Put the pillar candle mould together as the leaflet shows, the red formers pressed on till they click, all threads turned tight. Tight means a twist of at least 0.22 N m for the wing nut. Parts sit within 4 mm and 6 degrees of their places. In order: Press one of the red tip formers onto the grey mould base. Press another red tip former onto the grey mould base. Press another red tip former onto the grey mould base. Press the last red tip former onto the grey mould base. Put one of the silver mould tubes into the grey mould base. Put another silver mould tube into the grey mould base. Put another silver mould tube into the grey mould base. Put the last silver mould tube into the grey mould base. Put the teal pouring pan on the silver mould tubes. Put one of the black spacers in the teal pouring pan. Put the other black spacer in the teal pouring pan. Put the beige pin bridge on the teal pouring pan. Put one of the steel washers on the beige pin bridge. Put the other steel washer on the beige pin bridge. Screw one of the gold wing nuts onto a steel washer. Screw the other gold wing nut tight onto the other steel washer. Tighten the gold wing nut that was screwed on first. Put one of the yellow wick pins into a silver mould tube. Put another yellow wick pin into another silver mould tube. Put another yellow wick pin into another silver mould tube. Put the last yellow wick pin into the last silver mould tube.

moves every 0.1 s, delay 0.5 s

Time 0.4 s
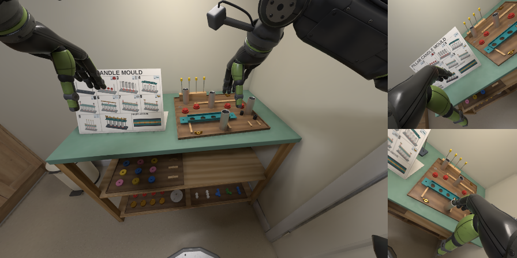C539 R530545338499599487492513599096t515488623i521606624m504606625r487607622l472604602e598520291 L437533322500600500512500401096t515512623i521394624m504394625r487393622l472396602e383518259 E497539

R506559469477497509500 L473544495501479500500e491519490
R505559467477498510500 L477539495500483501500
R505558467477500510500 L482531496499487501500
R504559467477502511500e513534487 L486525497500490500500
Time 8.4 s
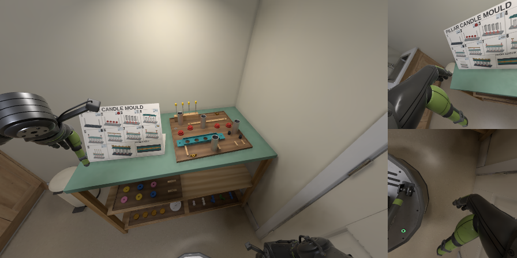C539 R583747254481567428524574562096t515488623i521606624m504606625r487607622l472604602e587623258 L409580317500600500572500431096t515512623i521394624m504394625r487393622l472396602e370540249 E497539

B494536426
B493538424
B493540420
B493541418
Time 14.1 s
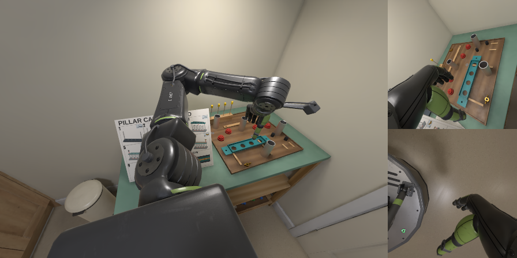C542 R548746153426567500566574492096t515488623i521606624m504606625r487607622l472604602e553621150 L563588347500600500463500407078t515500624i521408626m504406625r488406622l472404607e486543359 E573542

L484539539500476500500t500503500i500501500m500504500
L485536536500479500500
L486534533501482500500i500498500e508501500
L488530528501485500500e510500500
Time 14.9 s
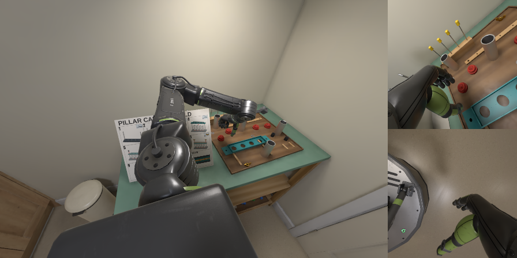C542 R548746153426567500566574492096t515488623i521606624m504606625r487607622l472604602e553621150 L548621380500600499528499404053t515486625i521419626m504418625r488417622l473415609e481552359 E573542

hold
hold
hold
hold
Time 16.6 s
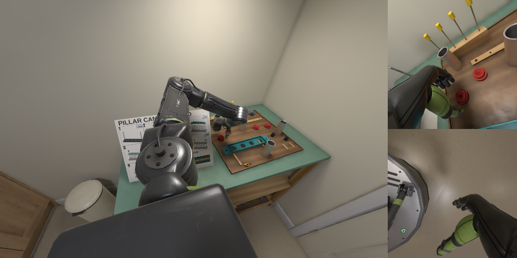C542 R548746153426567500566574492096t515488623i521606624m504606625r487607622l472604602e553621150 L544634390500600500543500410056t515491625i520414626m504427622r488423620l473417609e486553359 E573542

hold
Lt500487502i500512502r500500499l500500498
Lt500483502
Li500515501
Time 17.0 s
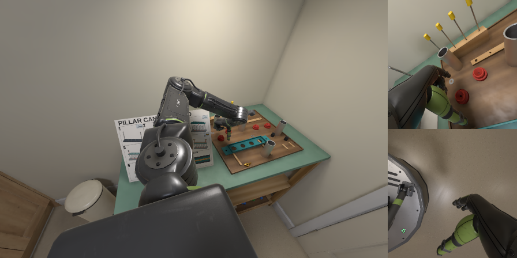C542 R548746153426567500566574492096t515488623i521606624m504606625r487607622l472604602e553621150 L544634390500600500543500410071t515511623i515395624m506456577r490460571l479462567e486553359 E573542

Lt500490500i500511500
Lt500491500i500511500
Lt500494500i500505500m500500499r500500499
Lt500501500i500501500
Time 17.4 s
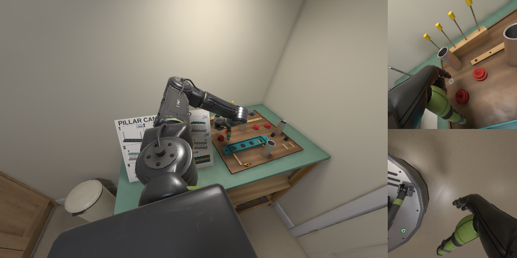C542 R548746153426567500566574492096t515488623i521606624m504606625r487607622l472604602e553621150 L544634390500600500543500410061t515505624i515402625m506457575r490460567l479461560e486553359 E573542

Lt500497500i500505500
Lt501483498i502519498m500500498r500499498l500499498
Lt500498500i500500499m500499500r500500501l501500500
Li499494500m500500501r500500501
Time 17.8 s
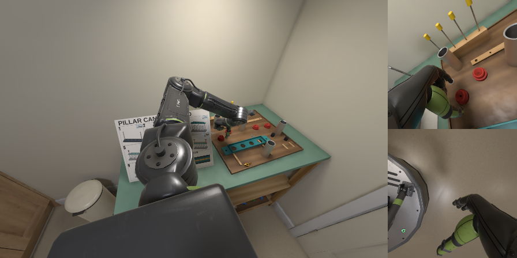C542 R548746153426567500566574492096t515488623i521606624m504606625r487607622l472604602e553621150 L544634390500600500543500410038t515490625i515417626m506457575r490460566l479461560e486553359 E573542

Ll500500501
hold
Lt500501499i500499500
hold
L499501499t500494500i500505500
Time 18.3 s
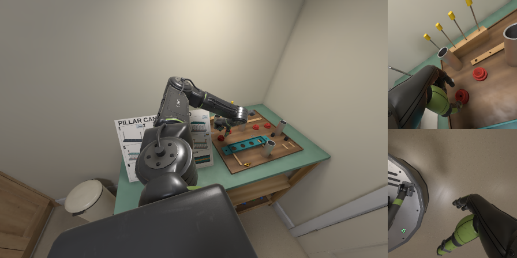C542 R548746153426567500566574492096t515488623i521606624m504606625r487607622l472604602e553621150 L544634390500600500543500410023t516480624i516428625m506457573r490460565l479461559e486553359 E573542

L497508499500499500500t500495500
L496514500t500495500i500505500
L497516500t500496500i500505500
L498515500i500505500
L499512499t500496500i500505500
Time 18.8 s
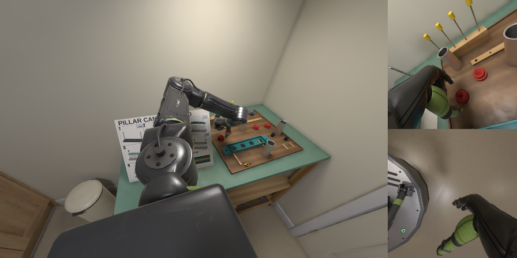C542 R548746153426567500566574492096t515488623i521606624m504606625r487607622l472604602e553621150 L544634390500600500543500410035t515488624i515418625m506457574r490460566l478461560e486553359 E573542

L499507499t500496500i500505500
L499503499t500496500i500506500
Lt500499500i500506500
Lt500498499i500503499
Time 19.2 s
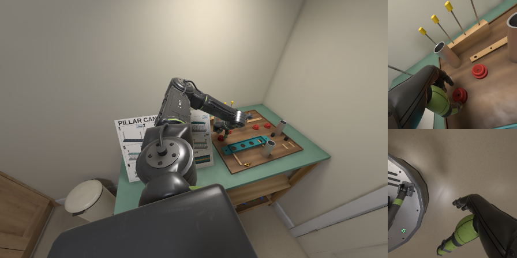C542 R548746153426567500566574492096t515488623i521606624m504606625r487607622l472604602e553621150 L543640391500600500544500410025t515481624i515425626m506457574r490460566l478461560e487554359 E573542

Lt500493499i501508498m500500498r500500498l501500499
Li501507498l501500498
Lt501492499i501507499m500500497r500500497l500500497
Lt501492499i501507499
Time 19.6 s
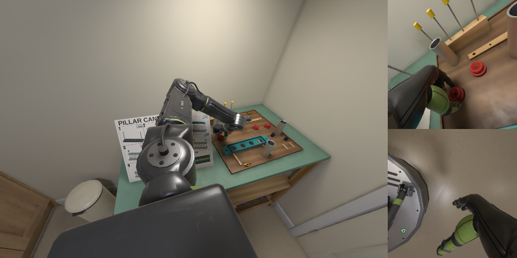C542 R548746153426567500566574492096t515488623i521606624m504606625r487607622l472604602e553621150 L543643391500600500544500410020t515478625i515430626m506457574r490460566l478461560e489555359 E573542

L500499499t501491498i501508498m500500497r500499498l500499498
L500495499t501489498i501510498r500499498l500499498
L500490499t501488497i501511497m500500498
L499483500t500487497i501512497m500499498r500499498l500500498
L499482499t500486497i501513497m500499498
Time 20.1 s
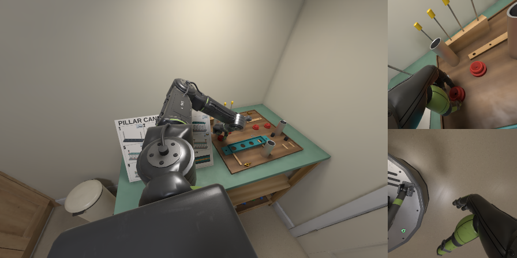C542 R548746153426567500566574492096t515488623i521606624m504606625r487607622l472604602e553622150 L543643391500600500544500410017t515477624i516433625m506457572r490460563l479461557e489555359 E573542

L500488498t501485497i502514496m500499498r499499498
L500495499t501484496i502516495m500500498l500499499
Lt502482496i503518495r500500498
Lt502481495i503518494m500500498r500500498l500499499
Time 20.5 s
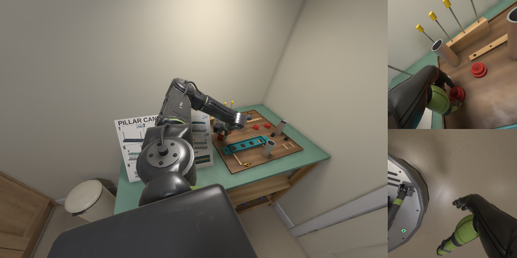C542 R548746153425567500566574492096t515488623i521606624m504606625r487607622l472604602e553621149 L543641390500600500544500410016t515476624i516433625m506457569r490459561l478460555e488555359 E573542

Lt502480495i503519494r500499498l501500499
L499498499t502479494i502520493m500499498l501500499
L498487500t502478494i502521493r500499499l500500499
L497471501
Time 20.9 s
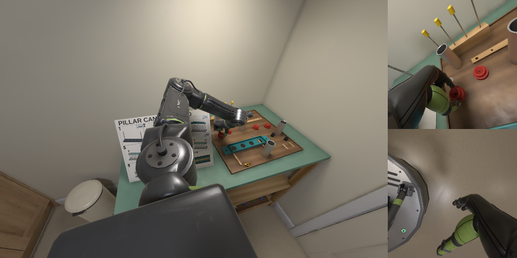C542 R548746153426567500566574492096t515488623i521606624m504606625r487607622l472604602e553621150 L543637391500600500544500410016t515476624i515434625m506456566r490458559l478459553e486554359 E573542

L494456502
L491446504
L490441505
L488440506
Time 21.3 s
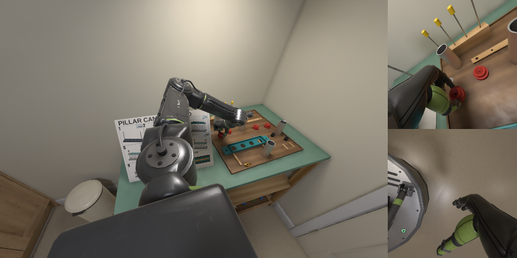C542 R548746153426567500566574492096t515488623i521606624m504606625r487607622l472604602e553621150 L543637391500600500544500410016t515475624i515434625m506455564r490457557l479459552e486554359 E573542

L481441507501500500500
L472445509501500499500
L461454510502500499500
L451464511502500498500e465518487
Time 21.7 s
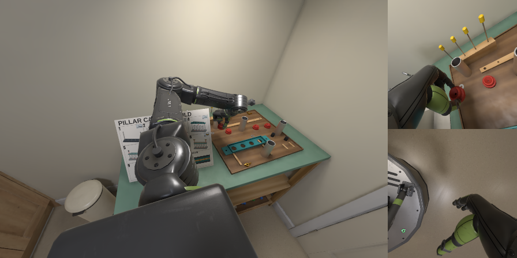C542 R548746153426567500566574492096t515488623i521606624m504606625r487607622l472604602e553621150 L540617392500600500544500410016t515475624i515434625m506455564r490457557l478459552e478553358 E573542

L446475511502494498500e467521486
L445486510501487498500
L451493508501481499500
L458497507500478499500
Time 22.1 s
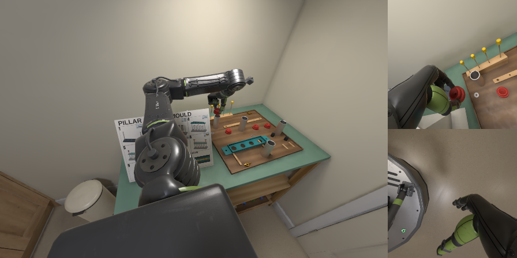C542 R548746153425567500566574492096t515488623i521606624m504606625r487607622l472604602e553621150 L531594396502600501544500410016t515475624i515434625m506455564r490457557l478459552e468554356 E573542

L464499506499476499500
L464500505499475500500
L464501504499474500500
L465502504499473500500
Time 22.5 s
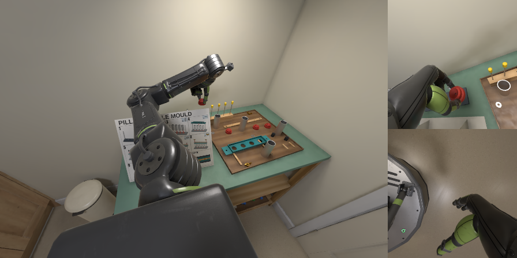C542 R549745153426567500567574492096t515488623i521606624m504606625r487607622l472604602e554621149 L509585401505600503554500416016t515475624i515434625m506455564r490457557l478459552e455561351 E573542

L466504504499473500500
L467506503499474500500
L468509501498474500500
L468512499498474501500
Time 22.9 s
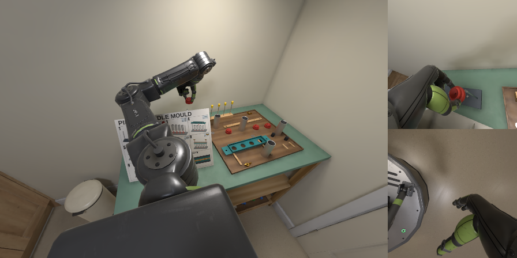C542 R549745153426567500567574492096t515488623i521606624m504606625r487607622l472604602e554621149 L492585404505600504580499441016t515475624i515434625m506455564r490457557l478459552e448556348 E573542

L469515497498473501500e500490499
L472519495498473501500e502488500
L474523493498474502500e504488501
L476527491498474502500e506489502
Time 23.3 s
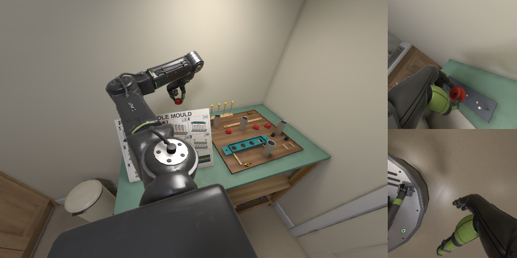C542 R549745153426567500567574492096t515488623i521606624m504606625r487607622l472604602e554621149 L477587406504600504597497477016t515475624i515434625m506455564r490457557l478459552e445548346 E573542

L478529490498474501500e506493502
L479531489499476501500e507495504
L482530491499480501500e509495504
L487526493500487500500e507498504
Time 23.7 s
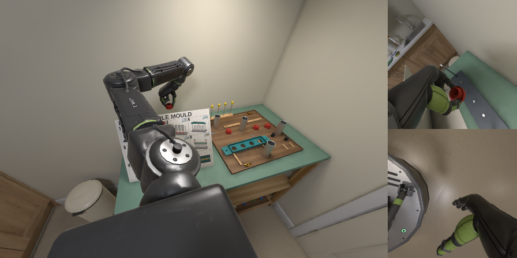C542 R549746153426567500567574492096t515488623i521606624m504606625r487607622l472604602e554622150 L464596405502600502599498517016t515475624i515434625m506455564r490457557l478459552e445544345 E573542

L493518496500494500500
L498508497500498500500
hold
hold
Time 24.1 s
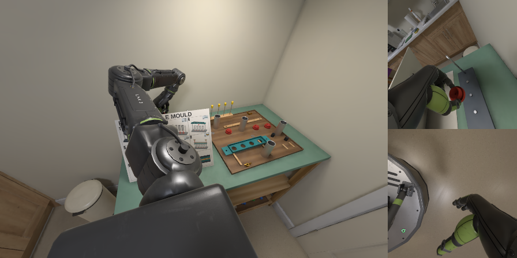C542 R549746153426567500567574492096t515488623i521606624m504606625r487607622l472604602e554622150 L453609400499600501586501551016t515475624i515434625m506455564r490457557l478459552e448540346 E573542

hold
hold
hold
L501499500
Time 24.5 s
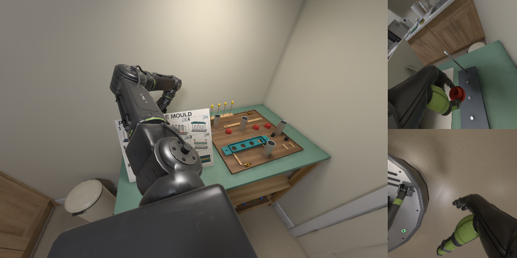C542 R549746153426567500567574492096t515488623i521606624m504606625r487607622l472604602e554621149 L451616399499600501581501559016t515475624i515434625m506455564r490457557l478459552e450540347 E573542

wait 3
L499513497
L498528495
L498534494
L497533495
L498528495
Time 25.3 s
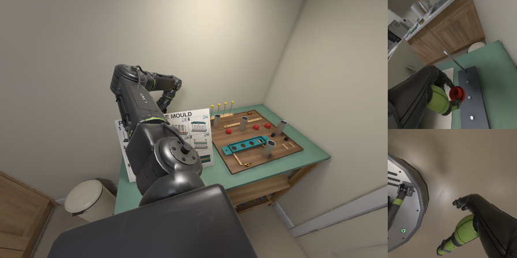C542 R549746153426567500567574492096t515488623i521606624m504606625r487607622l472604602e554621149 L451616399499600501581501559016t515475624i515434625m506455564r490457557l478459552e450540347 E573542

L500520496501500501500
L501510498
hold
hold
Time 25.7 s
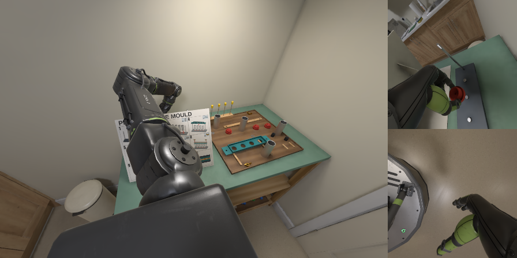C542 R549746153426567500567574492096t515488623i521606624m504606625r487607622l472604602e554621149 L450625398499600501581501558016t515475624i515434625m506455564r490457557l478459552e452542349 E573542

L500498499
hold
hold
L501502499
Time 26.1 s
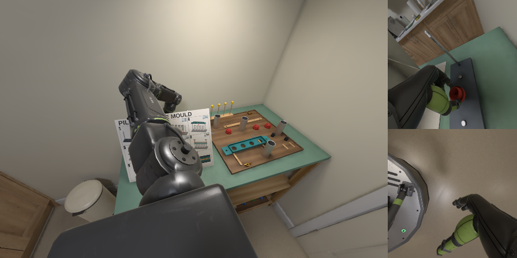C542 R549746153426567500567574492096t515488623i521606624m504606625r487607622l472604602e554621149 L449635397498600501581501558016t515475624i515434625m506455564r490457557l478459552e454545350 E573542

L500507499500500499500
L500509499
L500507499
L500506499
L501506499
L501506498
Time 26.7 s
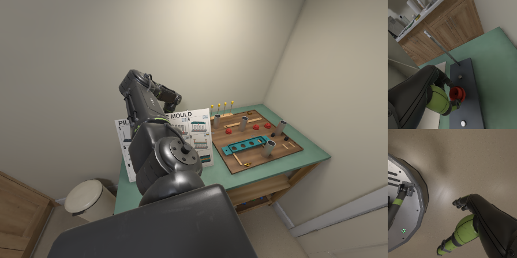C542 R549746153426567500567574492096t515488623i521606624m504606625r487607622l472604602e554621149 L449635397498600501581501558016t515475624i515434625m506455564r490457557l478459552e455545351 E573542

L500505499
L500505499t501478494i504521493m500500499r500500499l500499499
L500507499
hold
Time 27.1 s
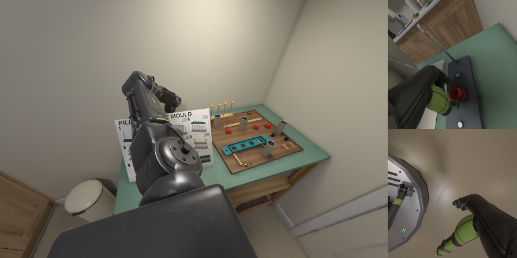C542 R549746153426567500567574492096t515488623i521606624m504606625r487607622l472604602e554621149 L449639397499600502581500558016t515476624i515434625m506455563r490457557l478459552e456547351 E573542

L500508499499500500500
L500508499t502476493i503519493
L500509499
hold
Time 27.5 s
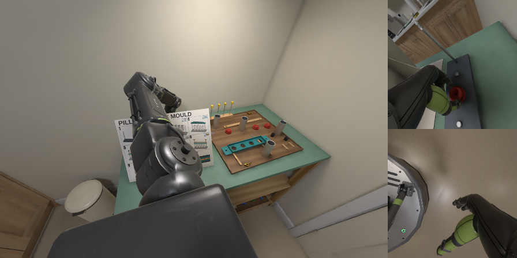C542 R548746154426567500566574492096t515488623i521606624m504606625r487607622l472604602e554621150 L448640397499600502581500558016t515476624i515435625m506455563r490457557l478458551e457547352 E573542

L501509500
hold
hold
L500498501t501488498i501510498
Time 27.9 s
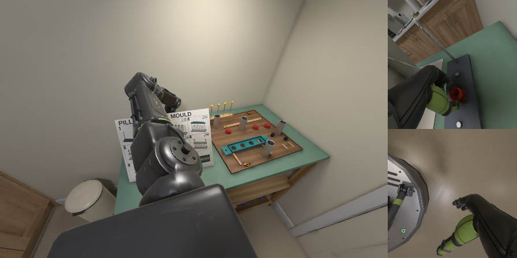C542 R548746154426567500566574492096t515488623i521606624m504606625r487607622l472604602e553621150 L448641397499600502581500559017t515477624i516436625m506455563r490457556l478458551e457548353 E573542

L501496501t500501500i500501500
L500496500t500503500i500499500
L502494500t500505500i500497500
L507483504501502501500t500510500i500489500m500501503r500501502l500501501
L513472510502505501500i499484500m500501507r500503503l501502505
L521464516502508501500m500502507r500502506l501501503
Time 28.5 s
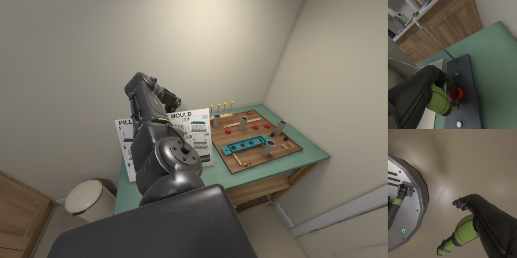C542 R548746154426567500566574492096t515488623i521606624m504606625r487607622l472604602e553621150 L449640397499600501581500559017t516477624i517435625m506455563r490457556l478458551e457548353 E573542

L527461521502512501500i499495500m500500507r500501504l501501505
L531459525503515501500m500500505l500500503
L534458527504517501500r500500502l500500502
L536458526504518501500r500500502l500500502
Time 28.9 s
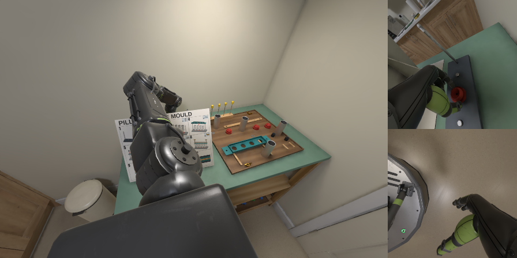C542 R549746153426567500567574492096t515488623i521606624m504606625r487607622l472604602e554621149 L450638398498600501582501558025t515483625i516430625m506455563r490457556l478458551e456546351 E573542

L539460523505518500500m500500501r500500502
L543464519506519497500t500499500r500500502
L548469514506519495500r500500502l501501501
L552474508507519493500r500500502
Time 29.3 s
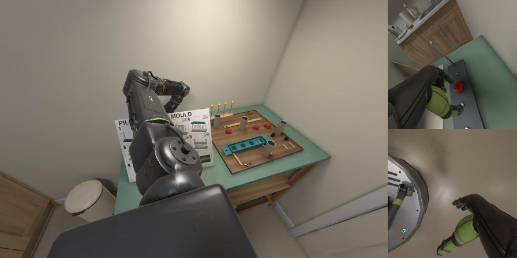C542 R549746153426567500567574492096t515488623i521606624m504606625r487607622l472604602e554621149 L460622407498600505590500544036t515489624i515418625m506457572r490460562l478460557e457545351 E573542

L556480502508520492500
L557486496508519492500
L558492492508518492500
L558496489508517492500
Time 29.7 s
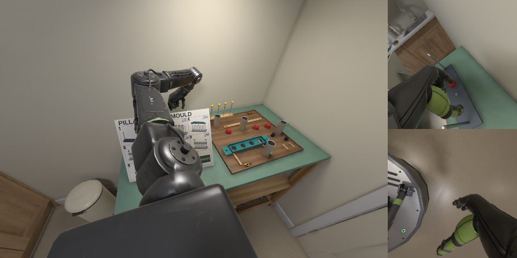C542 R549746153426567500567574492096t515488623i521606624m504606625r487607622l472604602e554621149 L477605417501599511598497518036t515489624i515418625m506457574r490460564l478460558e460547353 E573542

L557498487508516492500
L557500486507515494500
L557501485506514496500
L557506486504510500500
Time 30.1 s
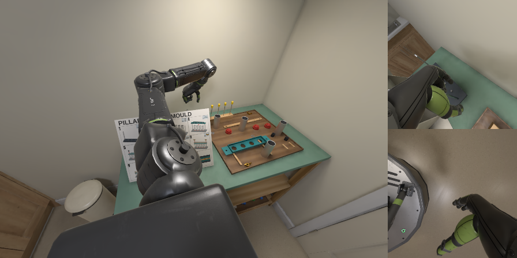C542 R549746153426567500567574492096t515488623i521606624m504606625r487607622l472604602e554621149 L501597419515597519599486489036t515488624i515418625m506457574r490460566l479461559e464548355 E573542

L556513486502506504500e547522507
L552524487501503508500
L544533489500501510500
L529545490499500512500
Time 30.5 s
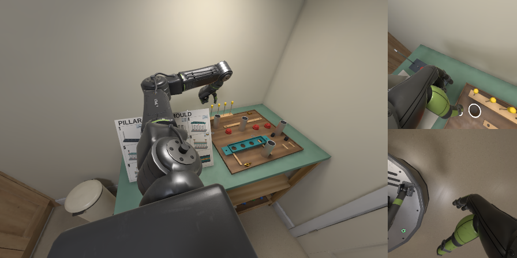C542 R549746153426567500567574492096t515488623i521606624m504606625r487607622l472604602e554621150 L526596415530592524591479464036t515488624i515418625m506457574r490460566l479461559e469552356 E573542

L515550493499500511500
L507547495500500507500
L503540496500500504500
L501531497
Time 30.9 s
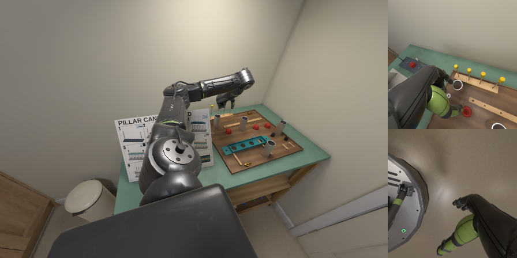C542 R548746153426567500567574492096t515488623i521606624m504606625r487607622l472604602e554621149 L550602409528593524587485454036t515488624i515418625m506457574r490460566l479461559e488561359 E573542

L501524497
L500513498
hold
hold
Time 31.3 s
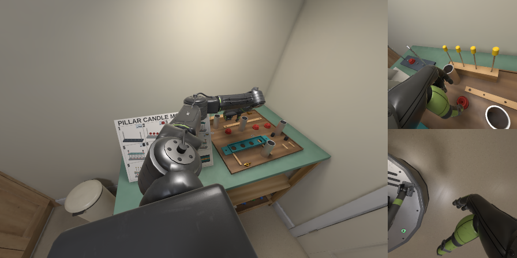C542 R548746153425567500566574492096t515488623i521606624m504606625r487607622l472604602e553621149 L558623406514597522589498454036t515488624i515418625m506457574r490460566l479461559e503570356 E573542

hold
hold
hold
L499498499
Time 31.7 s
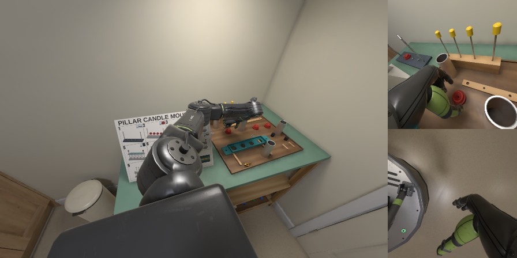C542 R548746153426567500566574492096t515488623i521606624m504606625r487607622l472604602e553621149 L559634405512597522589500454036t515488624i515418625m506457574r490460566l479461559e506575354 E573542

hold
hold
L499498499
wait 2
L499505498501499501500t500495500i500505500
L498511498
L498515498i500505500
L499516498t500496500i500505500
L499513498t500496500i500505500e504501499
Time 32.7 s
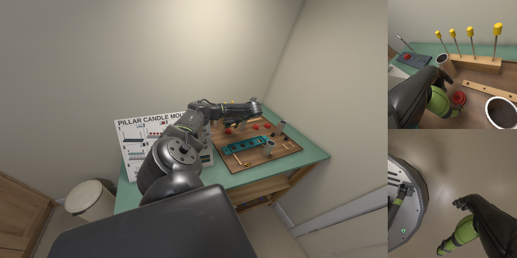C542 R548746153425567500566574492096t515488623i521606624m504606625r487607622l472604602e553621149 L558634406512597522589499454036t515488624i515418625m506457574r490460566l479461559e505575355 E573542

L499508499t500496500i500505500e503500499
L499503500t500496500i500505500
Lt500496500i500505500
Lt500495500i500505500
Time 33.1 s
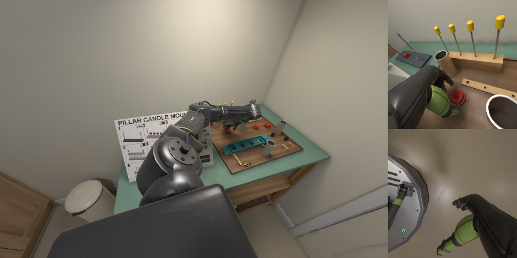C542 R548746153425567500566574492096t515488623i521606624m504606625r487607622l472604602e553621149 L558638405511597523589501455029t515484625i515423625m506457574r490460566l479461559e506576354 E573542

Lt500495500i500505500
Lt499500500i500503500
Lt500492498i501508498m500500499r500500499
Lt501484496i502516495m500500497r500500497l500500497
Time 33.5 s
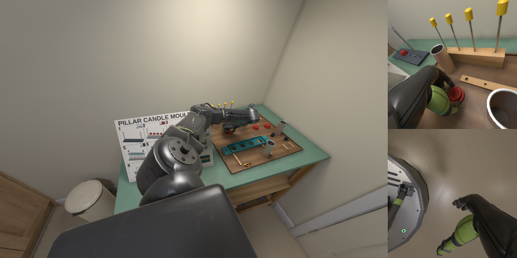C542 R548746153425567500566574492096t515488623i521606624m504606625r487607622l472604602e553622150 L558643405511597523589501454022t515479625i515429626m506457574r490460566l479461559e507578353 E573542

L500498499t502477493i503521492
L500494499m500500497r500500497l501500497
L500490499t502477493i503521493m500500497r500500497l501499498
L499484499t502478494m500500497l501499498
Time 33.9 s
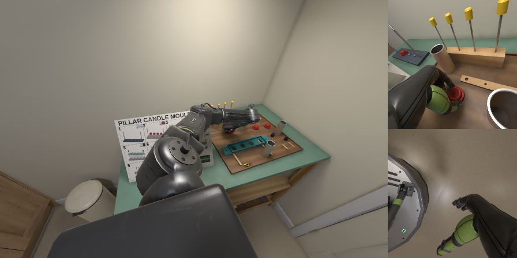C542 R548746153425567500566574492096t515488623i521606624m504606625r487607622l472604602e553622150 L558643405511597523589501454018t515477625i515432626m506457574r490460566l479461559e507578353 E573542

L499481499m500500497r500500497l500500498
L499486499m500500497l500500498
Lm500500497r500499497l500500498
hold
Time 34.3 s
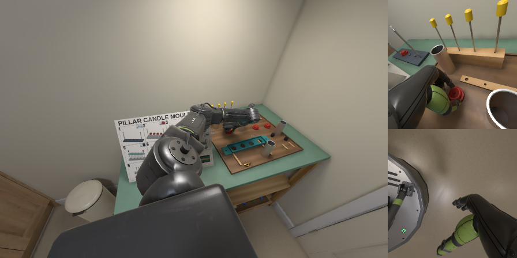C542 R548746153425567500566574492096t515488623i521606624m504606625r487607622l472604602e553622150 L558642405511597523589501454015t515475624i516434625m506456571r490460562l479461556e507578353 E573542

Lt503478494m500500497l500499498
L499496499m500499498r499499498
L499482499500502500500
L498466499501505500500
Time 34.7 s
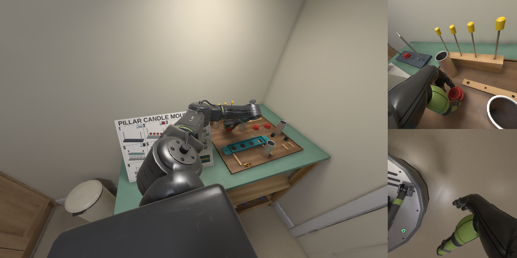C542 R548746153426567500566574492096t515488623i521606624m504606625r487607622l472604602e553622150 L558636405511597523589501454015t515475624i516434625m506456567r490460559l479460553e506575354 E573542

L497456499502513498500m500499499r500498499l500499500
L496454500502522496500
L496456501504525495500
L496459500505525494500
